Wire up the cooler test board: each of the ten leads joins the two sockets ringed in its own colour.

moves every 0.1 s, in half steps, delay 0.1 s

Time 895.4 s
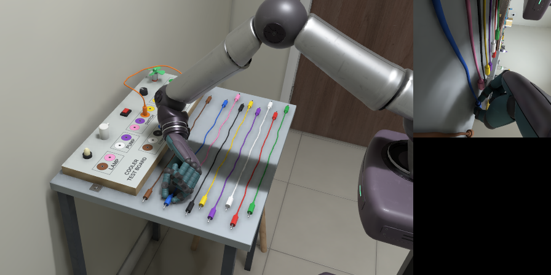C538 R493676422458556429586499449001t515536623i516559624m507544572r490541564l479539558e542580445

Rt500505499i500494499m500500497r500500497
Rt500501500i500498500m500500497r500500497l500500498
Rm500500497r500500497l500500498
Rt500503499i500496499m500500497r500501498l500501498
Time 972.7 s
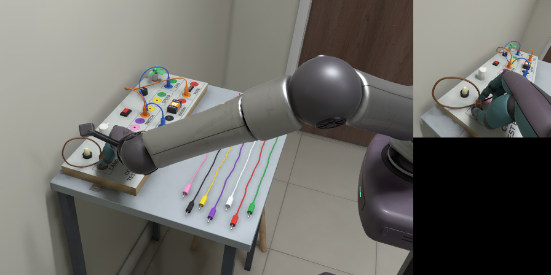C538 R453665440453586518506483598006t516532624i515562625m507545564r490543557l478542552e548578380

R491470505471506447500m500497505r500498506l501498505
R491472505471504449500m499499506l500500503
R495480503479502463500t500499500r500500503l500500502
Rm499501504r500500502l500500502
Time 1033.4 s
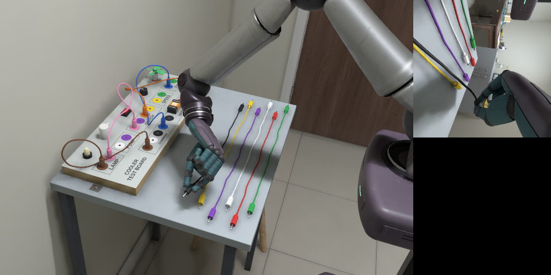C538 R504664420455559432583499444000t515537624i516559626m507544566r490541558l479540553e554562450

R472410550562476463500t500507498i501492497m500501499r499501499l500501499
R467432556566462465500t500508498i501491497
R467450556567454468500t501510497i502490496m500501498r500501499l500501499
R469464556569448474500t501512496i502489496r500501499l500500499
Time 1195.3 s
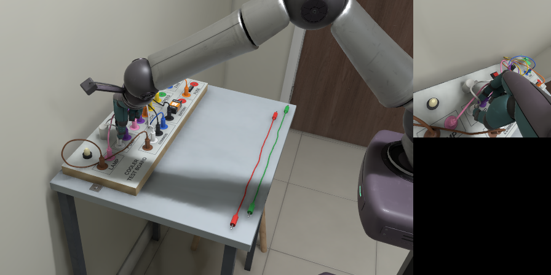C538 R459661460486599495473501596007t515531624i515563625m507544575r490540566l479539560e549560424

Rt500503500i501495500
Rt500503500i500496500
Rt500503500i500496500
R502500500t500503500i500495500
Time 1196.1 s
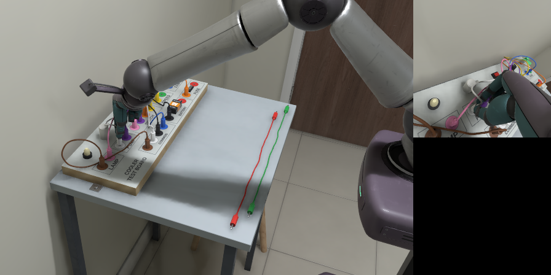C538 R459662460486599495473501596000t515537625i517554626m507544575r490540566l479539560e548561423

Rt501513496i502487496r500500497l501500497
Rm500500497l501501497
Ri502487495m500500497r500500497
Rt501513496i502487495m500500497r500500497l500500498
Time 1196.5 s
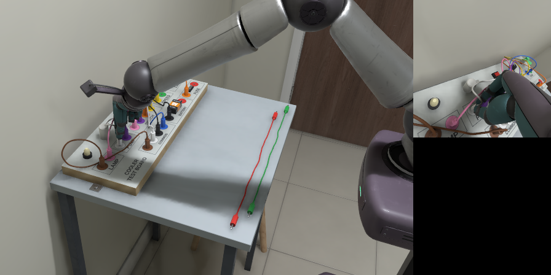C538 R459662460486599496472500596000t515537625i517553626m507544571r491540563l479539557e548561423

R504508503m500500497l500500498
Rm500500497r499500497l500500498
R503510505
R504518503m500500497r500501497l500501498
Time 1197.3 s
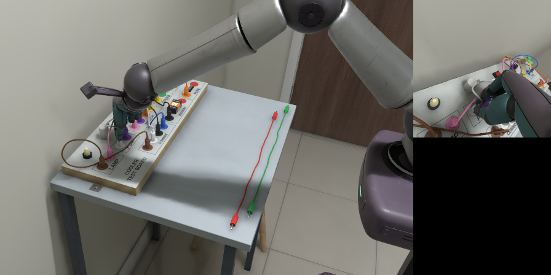C538 R458663460486599496472500596000t515537625i517552626m507544564r490541557l478541552e548562423

R504536501m500501499r500502499l500501499
hold
R506528501
R506510501
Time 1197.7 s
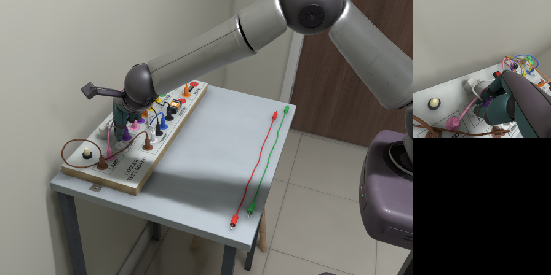C538 R458663460485599496472500596000t514537625i517552626m507545563r490542556l478542551e547562423

R506502501
hold
hold
hold
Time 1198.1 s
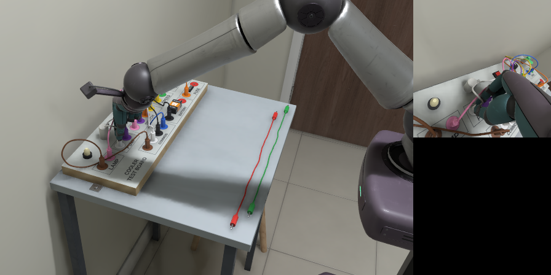C538 R458663460486599495472501596000t515537625i517552626m507545563r490543556l478542551e548562423

R504498501
hold
hold
hold
R502498500
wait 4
Rt501511496i501490496m500500501r499500501l501499501
Rt501503498i500499498m500499505r500499502l500500503
Rt501495500i499508500m500501507r500498506l501498507
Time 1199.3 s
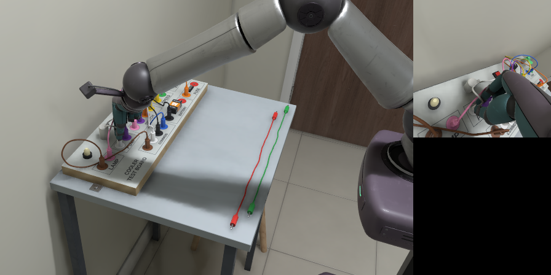C538 R458663460486599495473501596000t514538625i517553626m507545563r490543556l478542551e548562423

R504498503t501493500i499510500m500499509r500498508l501498507
Rt501493500i499510500r500499507
Rt500496500i499505500l500499503
Rt500499500m500500502r500500502
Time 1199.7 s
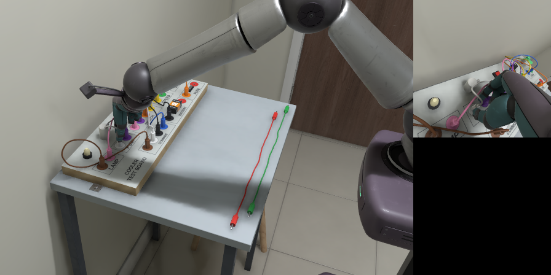C538 R458663460486599495473501596006t515531624i516562625m507544572r490540564l479540558e548562423

hold
R504490501
R506478501
R512458498i500499500
R522436491500502500500
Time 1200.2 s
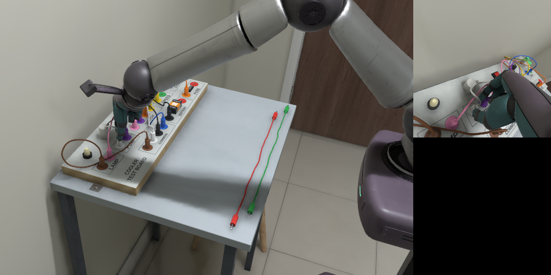C538 R459662460486599495473501596008t515530624i515564625m507544574r490540566l478539560e548561423

R540426478500516500500
R558428462500540500500
R570442450501562496500
R575458444501576492500
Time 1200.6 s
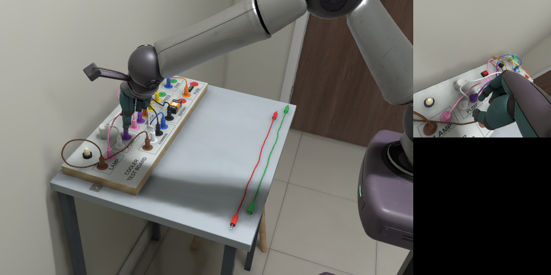C538 R465650456486599497484501599008t515530624i515563625m507544574r490540566l479539560e554554420

R575470444500584486500
R573480446497586481500
R572486448493586477500e471532488
R570490448490584474500e467538501
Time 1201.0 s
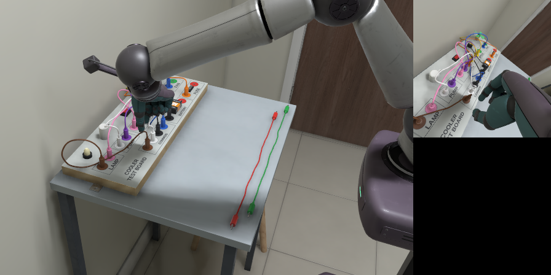C538 R475646449491600502524500597008t515530624i515563625m507544574r490540566l478539560e555553412

R570494450486584474500
R570496450482584473500
R572498452476582474500
R572500454471582476500
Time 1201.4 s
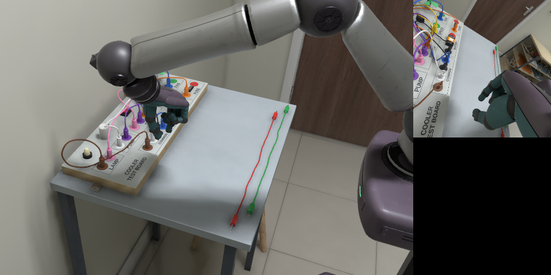C538 R488644439506600495570500572008t515530624i515563625m507544574r490540566l478539560e550558413

R573502454467580479500
R573506454464580481500
R575508455462578484500
R575510455459578488500
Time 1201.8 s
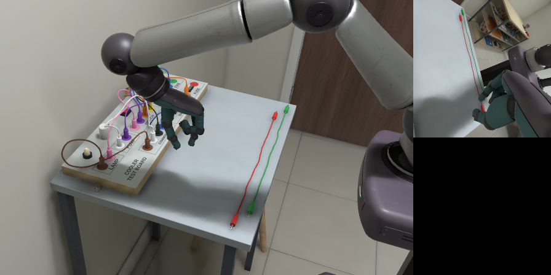C538 R499645432510597477592500540008t515530624i515563625m507544574r490540566l479539560e549559419

R579514455456578494500
R580518453452576497500
R584526452449574503500
R584534450446572508500
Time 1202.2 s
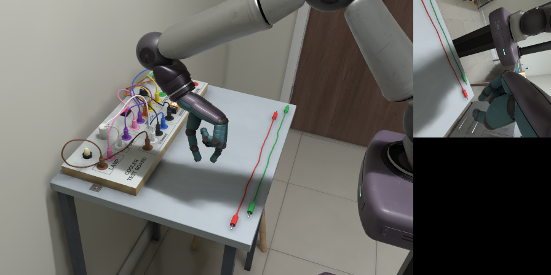C538 R512647422497586450600499493008t515530624i515563625m507544574r490540566l479539560e555553426

R586550450445560514500
R584568450443546518500
R571586458451528517500
R553598469464516513500
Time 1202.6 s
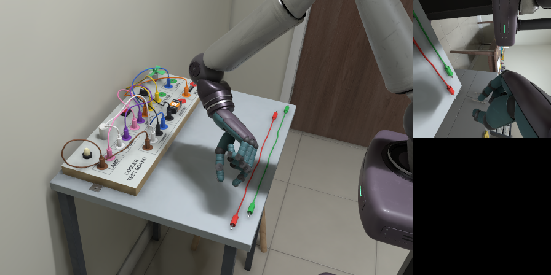C538 R524655413472566431593499462008t515530624i515563625m507544574r490540566l479539560e562548435

R531592482480506509500
R517578492e462556537
R509554497
hold
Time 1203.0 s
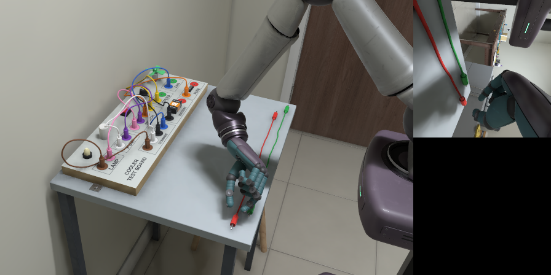C538 R529669410466556424591499458008t515530624i515563625m507544574r490540566l479539560e556557443

hold
R502502500
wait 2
R502500500
R500504498
R499508496498502500500
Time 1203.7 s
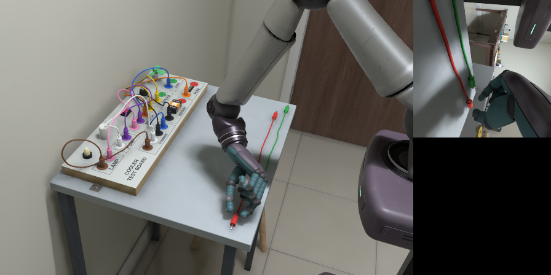C538 R529672410466556425591499458008t515530624i515563625m507544574r490540566l479539560e554560445

R499510496
R500512498
R500514500
R502514500
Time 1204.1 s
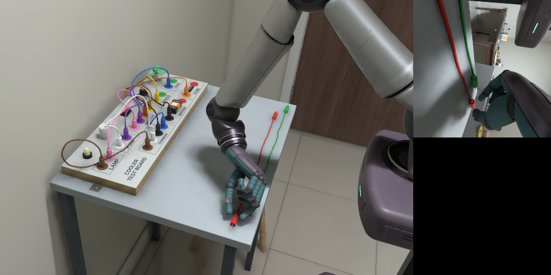C538 R529673409466556424591498458008t515530624i515563625m507544574r490540566l479539560e553562446

R502514500
R502514500
R502514500
hold
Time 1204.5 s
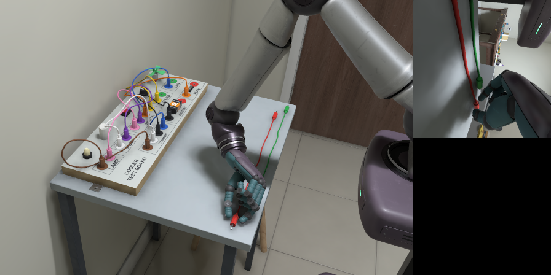C538 R529676409466556424591498458008t515530624i515563625m507544574r490540566l479539560e552563446

hold
R502498500
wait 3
Rt502500500
hold
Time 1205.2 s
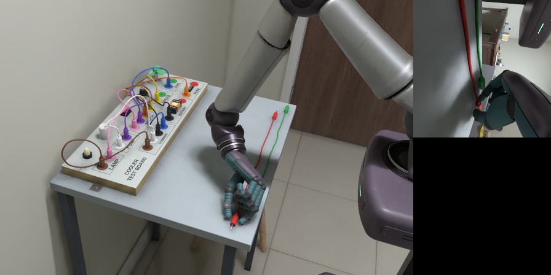C538 R529676409466556424590498457008t514531624i515563625m507544574r490540566l479539560e552564446

Rt501504500i500495500
hold
Rt501504500i501495500
Rt501504500i501494500
Rt501504500i501494500
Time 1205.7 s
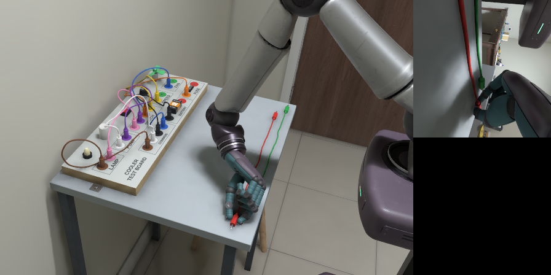C538 R529676409466556424590498457003t515534624i516559626m507544574r490540566l479539560e552564446

Rt501504499i501495498m500500499l500500499
Rt501509497i502490496m500500497r500500497l501500498
Rt502514495i503486494l501500497
Rt501512496i502487495m500500497r500500497
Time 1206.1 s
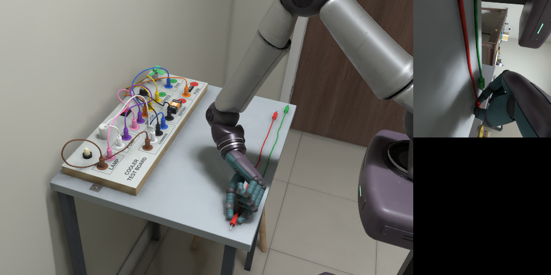C538 R529676409466556424591498458000t515535624i516557626m507544572r490540564l479539559e552564446

Rt501512495i502486494m500500497r500500497l501500497
Rt501512496m500500497r500500497
Rt501508498i502491497m500500497r500500497l501500498
Rt501506498i501492497m500500497r500500497l500500498
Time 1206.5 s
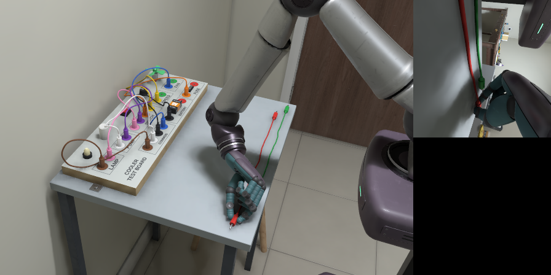C538 R529676409466556424590498457000t515535624i516557625m507544569r490540561l479539555e552564446

Rt501505498i501494498m500500497l500500498
R502496500t501507498i501492498m500500497r500501498l500501498
R502482500t501505499i501494498
R502460500r499502499
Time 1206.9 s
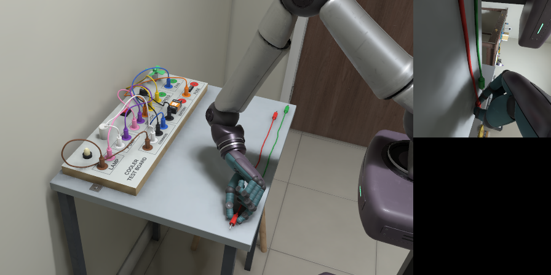C538 R529676410466556424590498457001t515535624i516557626m507544565r491541558l479540553e552564446

R499432504l500501500
R496410514504500499500t501506498i501495498
R488392537520500491500
R481386560537496483500
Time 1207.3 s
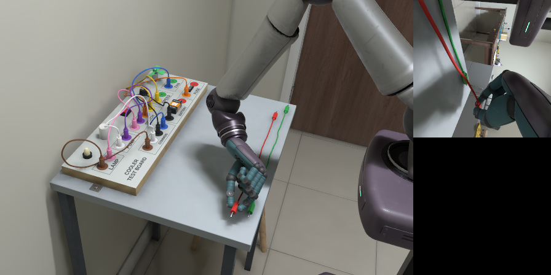C538 R528666411466557425590498457001t515534624i516557625m507544565r490542558l479541552e556557444

R472396581552486477500
R464416594562472477500t500507498i501493498
R461438599566458477500t500508498i501491497m500501499r500501499l500501499
R459452599565448481500t501510498i502490497
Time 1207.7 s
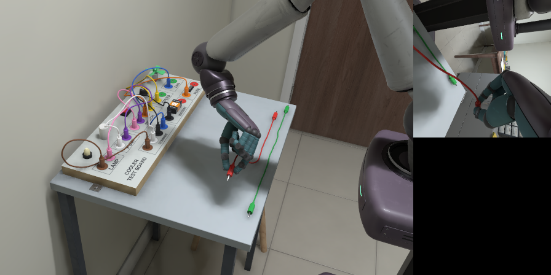C538 R525652422477576439593499463001t515535624i516557625m507544565r490542558l479541552e564547436

R461464597565440487500t501511497i502489496
R464472596562436493500t502513496i502487496m500500499r500500499
R466478594561432499500i502486495
R468482594558430505500l500500499
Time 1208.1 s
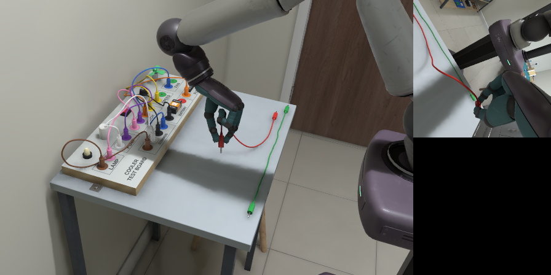C538 R518645441500596470600499497000t515535624i516557626m507545563r490543556l478542552e561548428

R470486595555426510500
R472490595553426514500
R474494595548424519500
R476498595545422523500
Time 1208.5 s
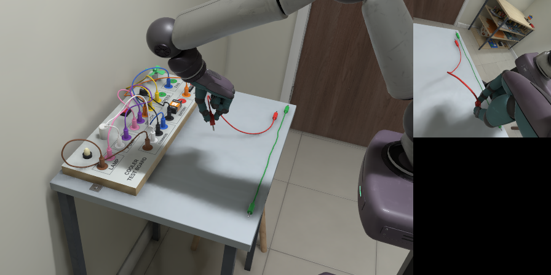C538 R513643457500600501593500536000t515535624i517557626m507545563r490543556l478542551e561547421

R475500597541420526500
R477502600538420530500e546464491
R477504600532418531500
R479508602525418534500
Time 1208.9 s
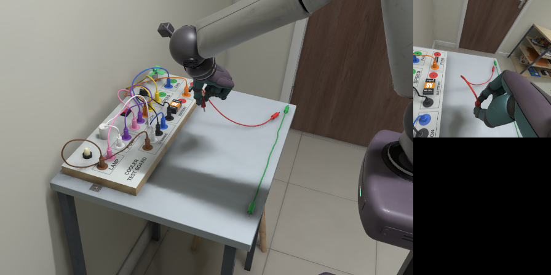C538 R509642472483597518573500568000t515535624i517557626m507545563r490543556l478542551e567542417

R479510602519416533500
R480514596516418531500
R487514577509432524500
R492514555504448517500
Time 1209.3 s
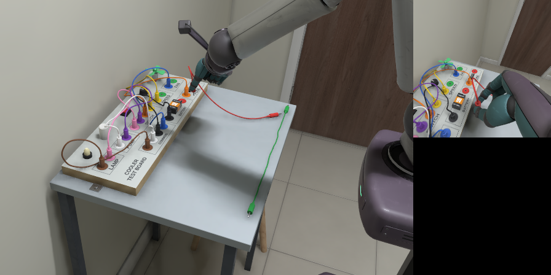C538 R503643489457589517536499593000t515535624i517557626m507545563r490543556l478542551e572539418

R496516542499462510500
R496518538499468508500
R498516538499470506500t502511497i501489496
R491512545501464506500t502510497i501490496
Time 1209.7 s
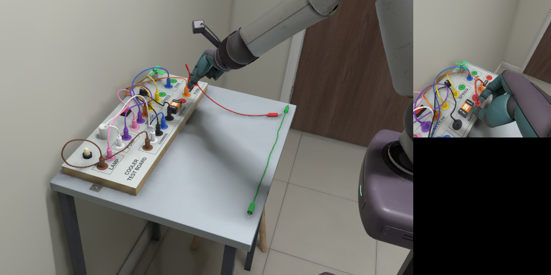C538 R501646498447584504509500600000t515535624i517557626m507545563r490543556l478542551e567542417

R480512566501448506500t501506498i500493498
R475528587501440504500t501505498i501495498l501500501e405610565
R477554588501450504500t501507498i501493498m500500501r500500501e421600595
R484570570502468502500t501508498i501491497e441590586
